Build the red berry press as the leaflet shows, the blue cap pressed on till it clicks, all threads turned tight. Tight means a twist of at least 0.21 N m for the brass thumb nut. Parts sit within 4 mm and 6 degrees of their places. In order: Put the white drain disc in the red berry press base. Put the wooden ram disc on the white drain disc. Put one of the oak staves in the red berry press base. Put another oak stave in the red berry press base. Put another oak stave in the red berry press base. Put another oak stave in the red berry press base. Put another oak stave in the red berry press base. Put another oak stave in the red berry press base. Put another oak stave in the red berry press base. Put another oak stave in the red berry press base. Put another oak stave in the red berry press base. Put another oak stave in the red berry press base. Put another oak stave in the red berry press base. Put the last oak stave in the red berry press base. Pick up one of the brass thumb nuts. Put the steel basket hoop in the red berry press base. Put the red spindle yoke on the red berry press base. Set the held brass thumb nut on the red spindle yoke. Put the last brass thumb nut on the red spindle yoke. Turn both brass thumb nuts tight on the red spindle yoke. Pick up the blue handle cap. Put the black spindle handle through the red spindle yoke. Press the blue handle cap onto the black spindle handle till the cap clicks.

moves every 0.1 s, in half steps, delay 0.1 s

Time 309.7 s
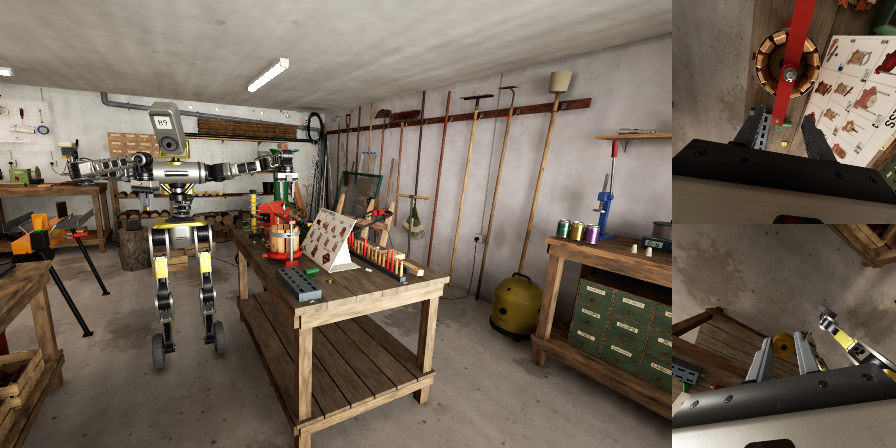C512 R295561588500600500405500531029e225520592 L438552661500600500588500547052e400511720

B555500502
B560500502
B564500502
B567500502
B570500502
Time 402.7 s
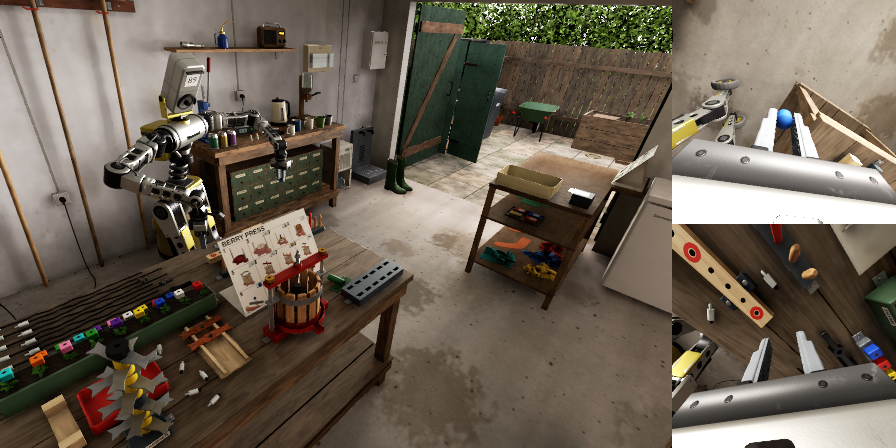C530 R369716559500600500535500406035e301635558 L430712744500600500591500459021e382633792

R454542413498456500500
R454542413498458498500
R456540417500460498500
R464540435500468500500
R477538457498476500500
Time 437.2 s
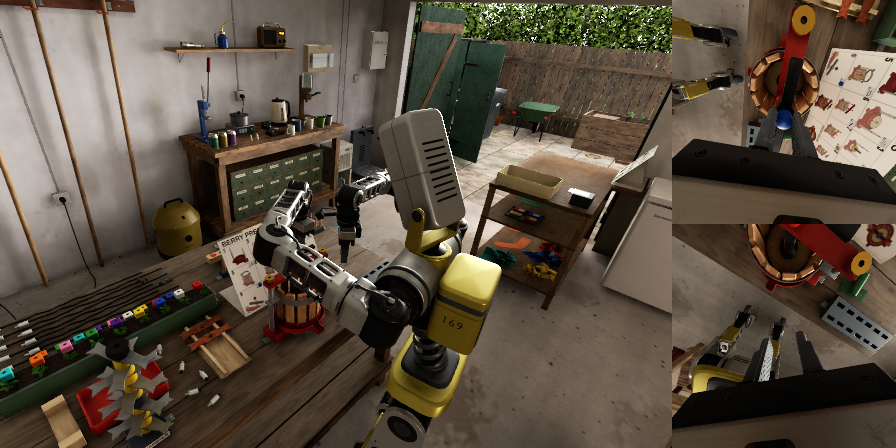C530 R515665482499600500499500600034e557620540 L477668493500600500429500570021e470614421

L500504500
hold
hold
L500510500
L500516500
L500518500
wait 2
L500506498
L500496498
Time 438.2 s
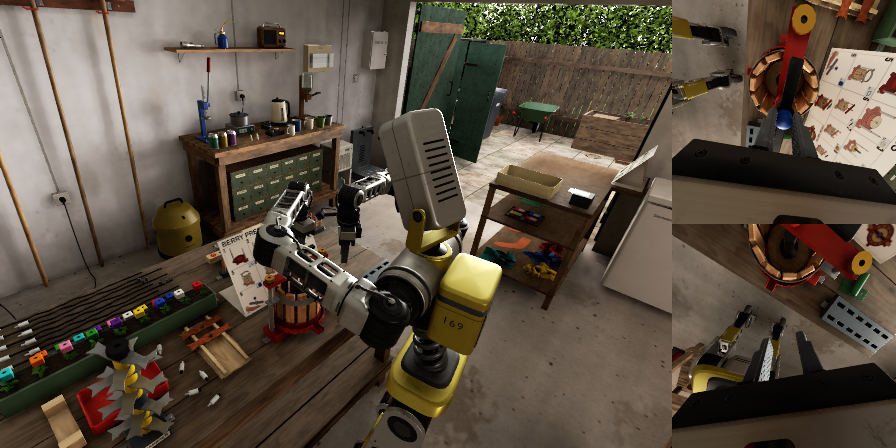C530 R516665482499600500499500600034e557620540 L477668493500600501429500570021e470614421

L500494500
hold
hold
hold
L500488500
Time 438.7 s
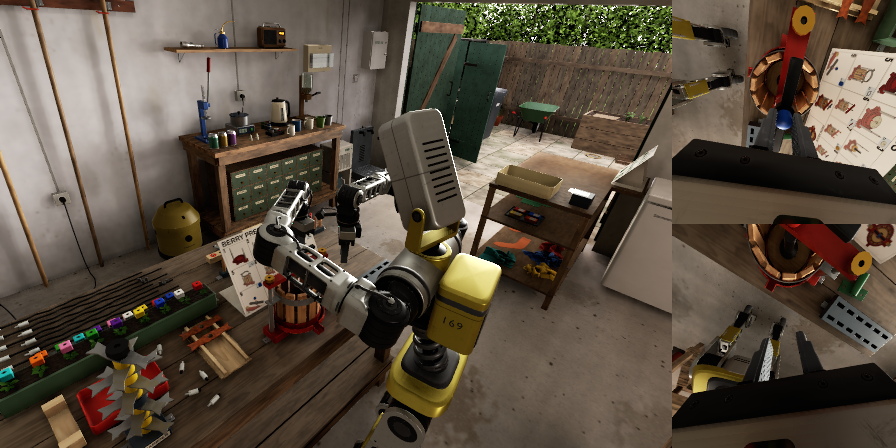C530 R515664482499600500499500600034e557620540 L477667493500600500429500570021e470614421

L500480500
L500490500
L500510498
L498520500
L498518500
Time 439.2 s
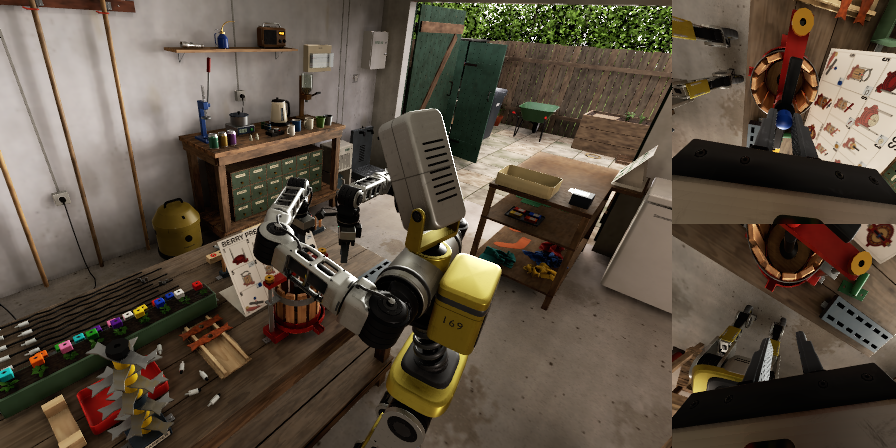C530 R515664482499600500499500600034e557620540 L477666493500600500429500570021e470613421

L500514500
hold
hold
L500502500500500500513
hold
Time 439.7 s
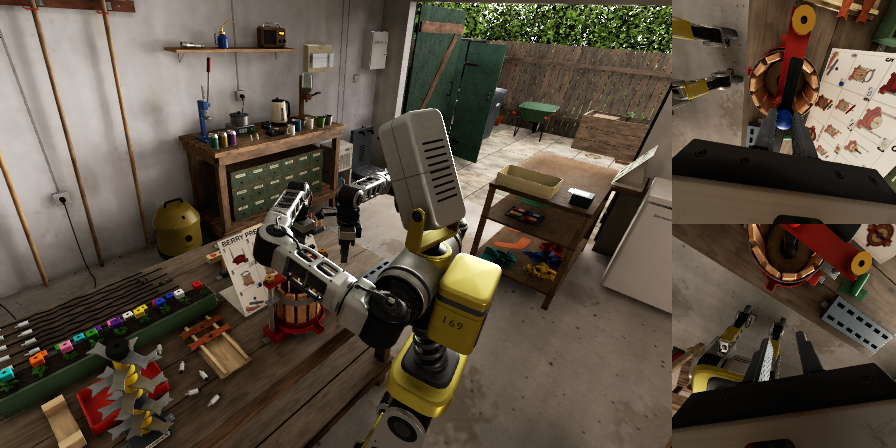C530 R515665482499600500499500600034e557620540 L477668493500600500429500570021e470615421

hold
hold
L500494500
L500482500
L500474500
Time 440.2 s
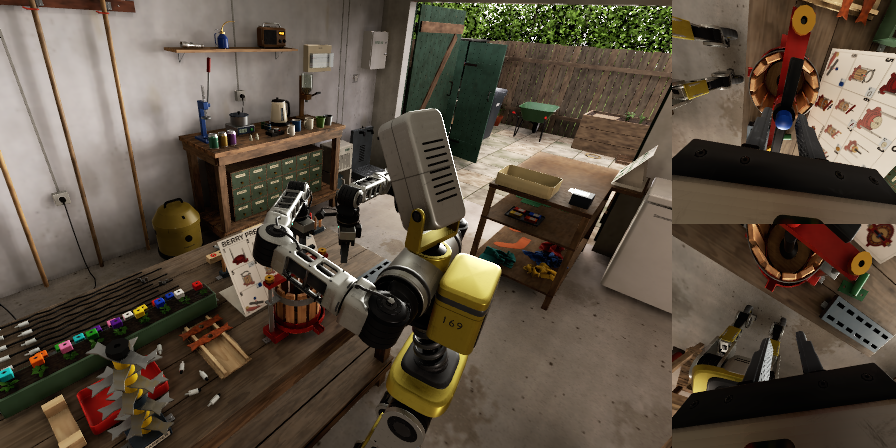C530 R515665482499600500499500600034e557620540 L477666493500600500429500570034e470614421

L500474500
L500482500
L500492500
hold
L500500500500500500466
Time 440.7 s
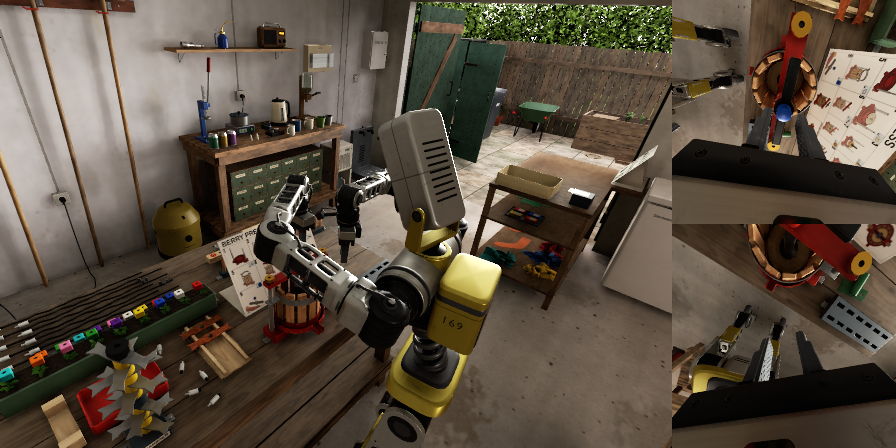C530 R515665482499600500499500600034e557620540 L477663493500600500429500570034e470612421

hold
hold
hold
L500502500
L500508500
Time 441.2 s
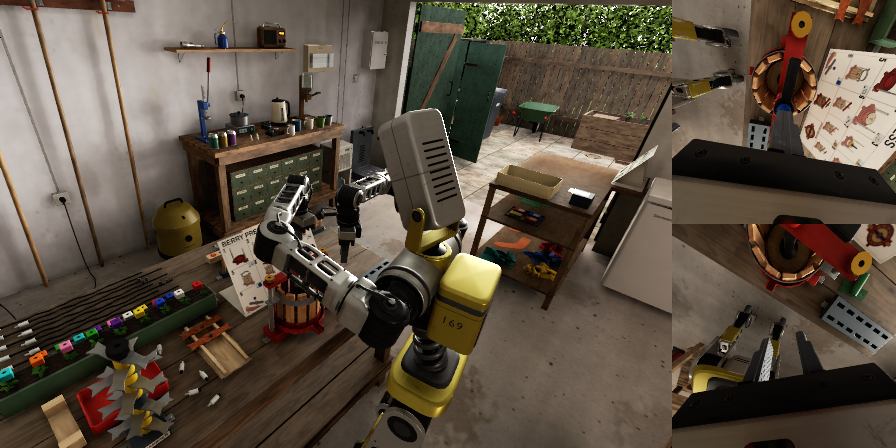C530 R515665482499600500499500600034e557620540 L477663493500600500429500570000e470612421

L500514500
L500516500
L500520500
L500526500
L500532500498500500500
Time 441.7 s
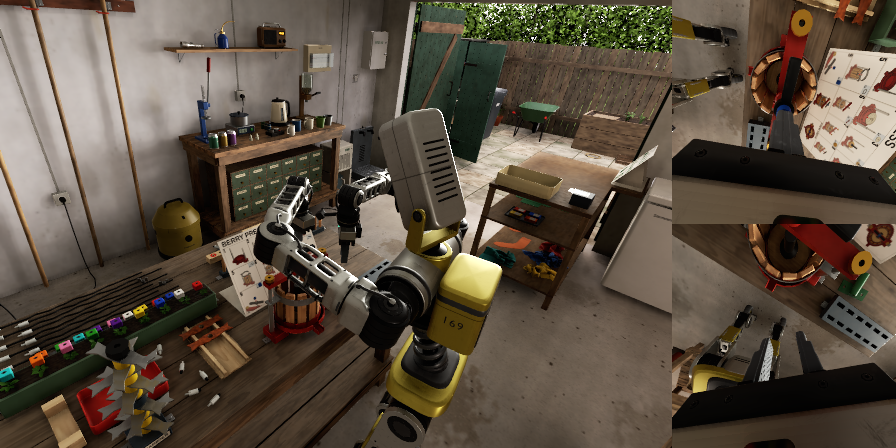C530 R516664482498600500499500600034e557620540 L477664493500600501429499570000e470613421

R498502502 L500532500
L500532500
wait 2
L500522500
L500510500
L500502500
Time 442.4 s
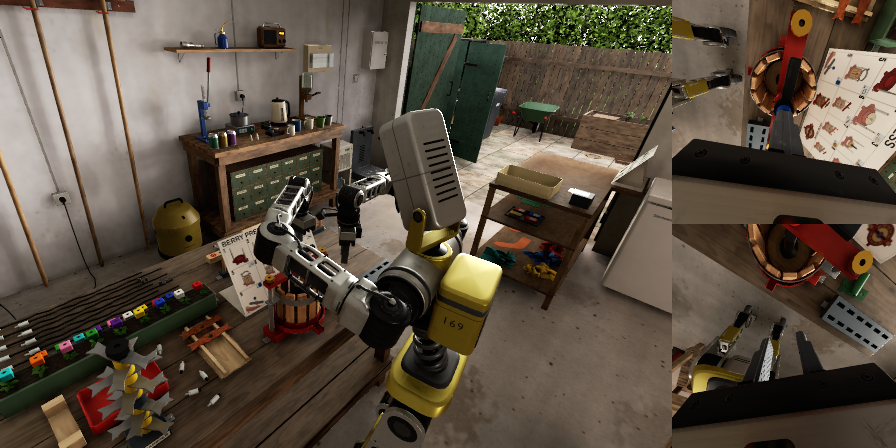C530 R516665482499600500499500600034e557620540 L477664493499600501429499570000e470613421

L500494500500500500534
L500492500500500500500
hold
L500498500
L500502500
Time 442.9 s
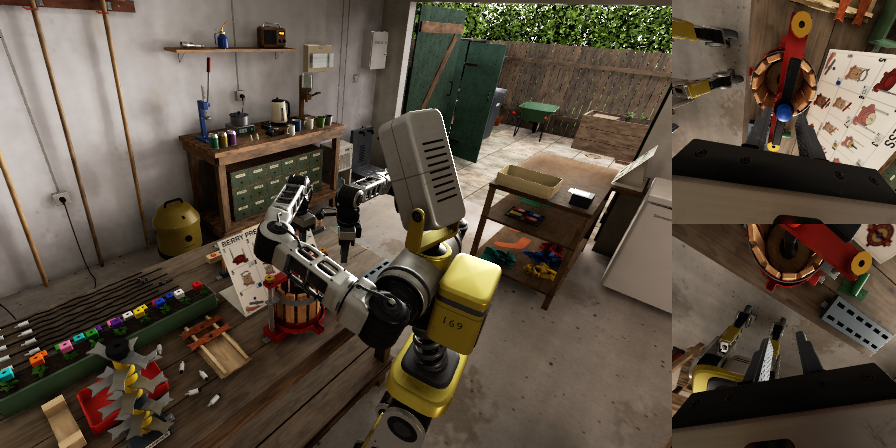C530 R515665482499600500499500600034e557620540 L477663493500600500429500570034e470612421

L500518500
L500532500
L500526500
hold
hold
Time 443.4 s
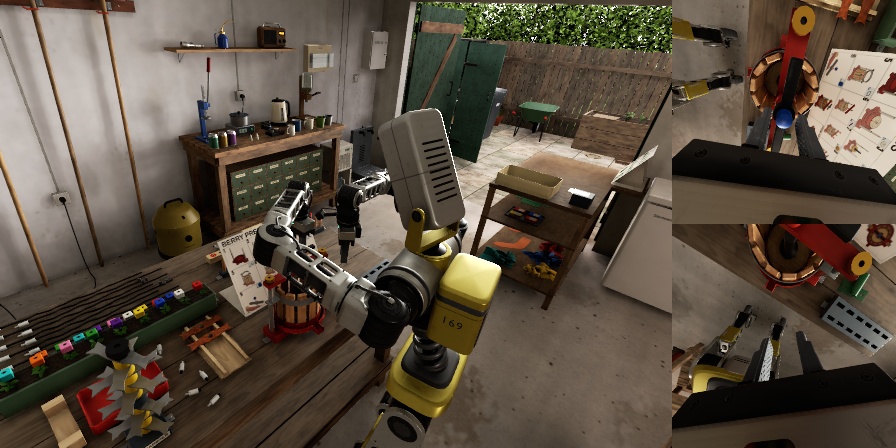C530 R515665482499600500499500600034e557620540 L477667493500600500429500570034e470614421

L500500500500500500466
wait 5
L500498498
L500496500
hold
L500494500
hold
hold
L500494498500500500515
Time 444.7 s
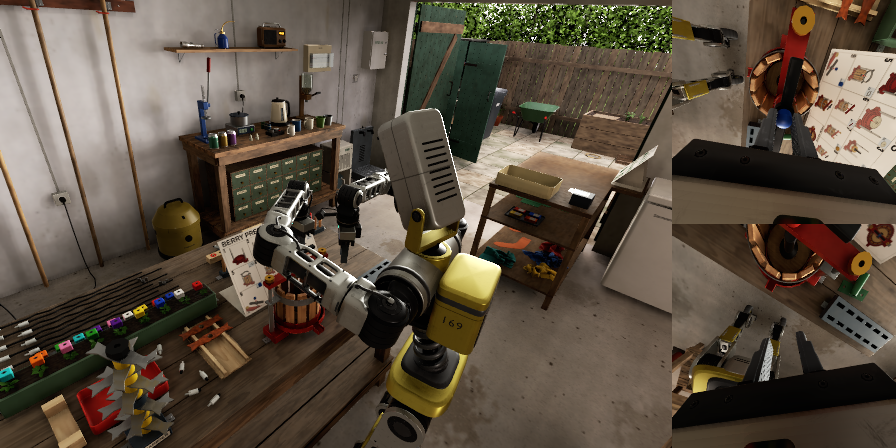C530 R515665482499600500499500600034e557620540 L477667493500600500429500570021e470614421

hold
hold
hold
R514494500500500500516 L498490500500500500514
R540482499 L498464496
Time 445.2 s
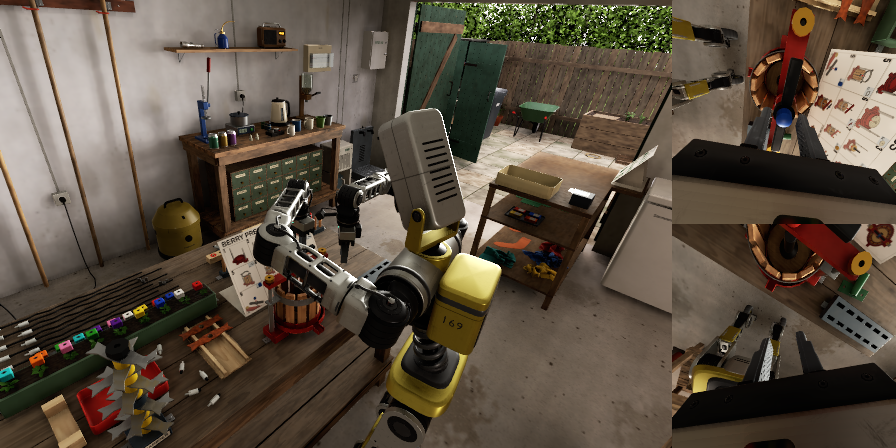C530 R515665482499600500499500600034e557620540 L477666493500600500429500570036e470614421

R566470498 L489452476
R584462500 L473460449e477472449
R592458500 L466472425
R592458500 L474478413
R584462500 L494478412
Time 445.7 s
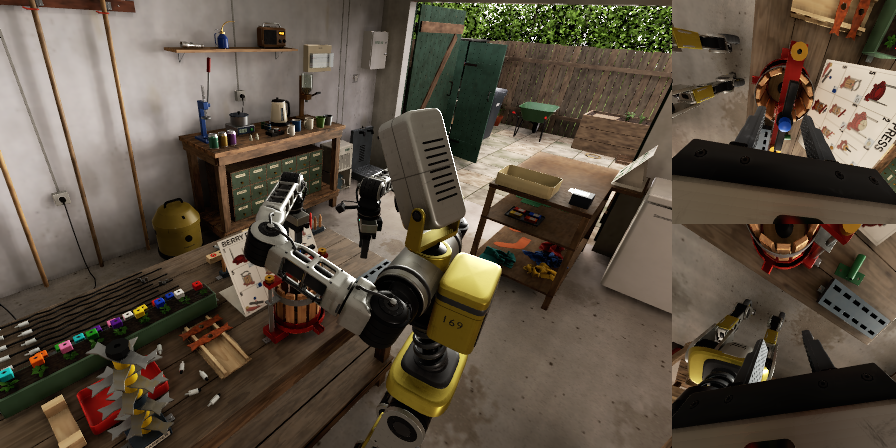C530 R535655482498600500499500600050e571614544 L472657481500600500429500570050e464608407

R570468498 L516478416
R548480499 L528482425
R522492499 L529486439
L519492462
L508498484
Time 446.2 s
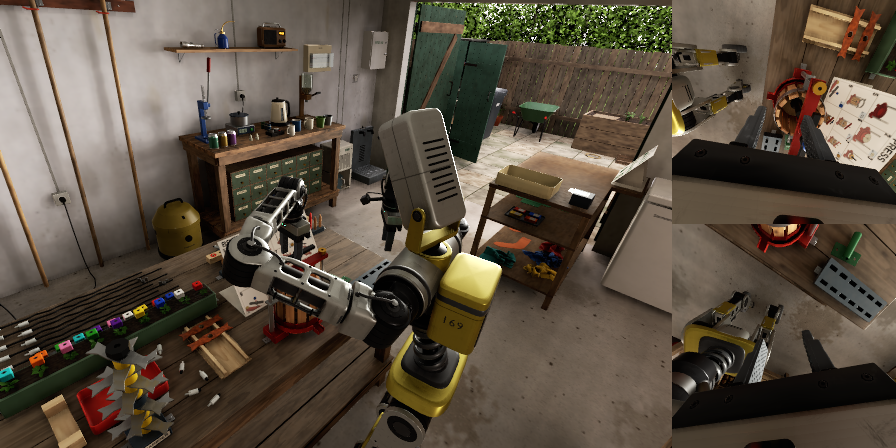C530 R548650481498600500499500600050e578612545 L476652462500600501429499570050e460606392

L502500498
hold
hold
L500500500
hold
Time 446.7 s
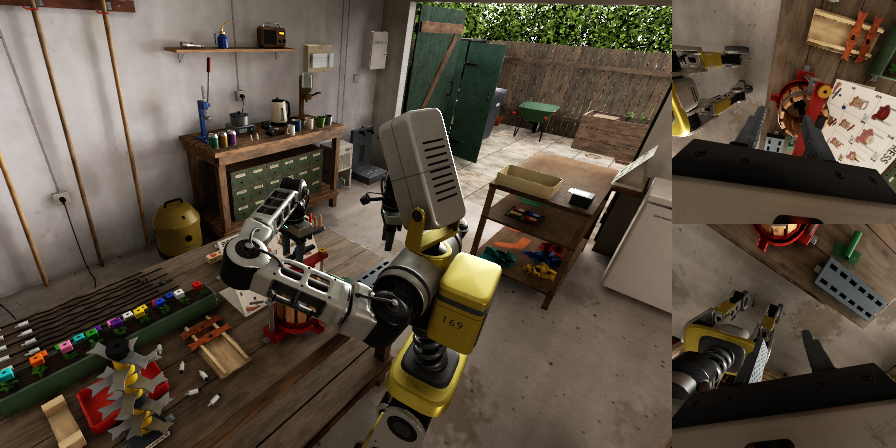C530 R548650481499600500499500600050e578611545 L477652460500600500429500570050e460606391

hold
hold
hold
hold
hold
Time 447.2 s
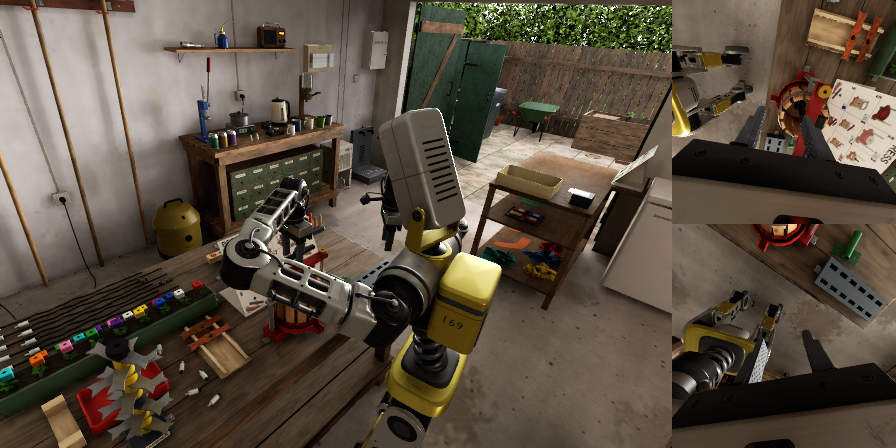C530 R548650481499600500499500600050e578612545 L477652460500600500429500570050e460606391

hold
hold
hold
hold
hold
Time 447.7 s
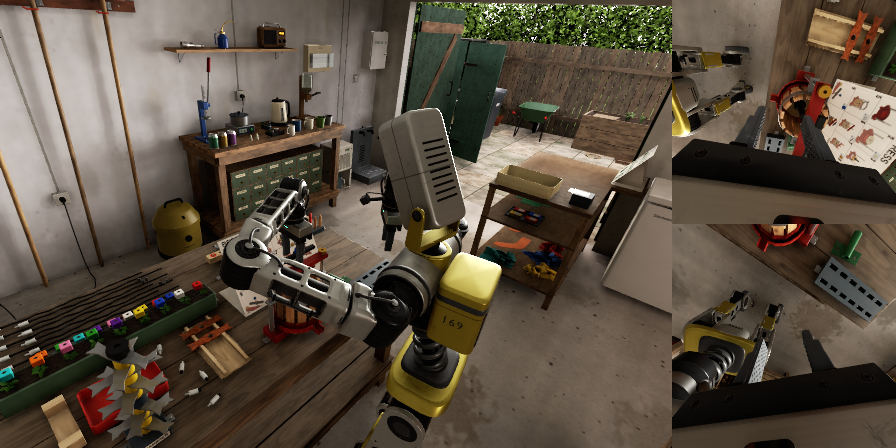C530 R548650481499600500499500600050e578612545 L477652460500600500429500570050e460606391

done
